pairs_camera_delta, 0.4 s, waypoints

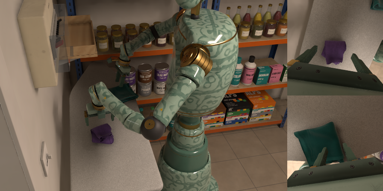R -144 -78 1744, -24 85 47, -43 -53 73, 50. L -207 119 1400, -10 63 77, 95 -18 27, 110. Base. Camera 1893, 1 -81 -58

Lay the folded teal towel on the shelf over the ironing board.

R: position x=-6 y=+23 z=+17 rotation rx=-0.4 ry=-0.8 rz=-0.6 | L: position x=+1 y=+52 z=+35 rotation rx=+0.0 ry=-1.3 rz=-0.4 | base forward=+0 left=+0 turn_left=+0.0
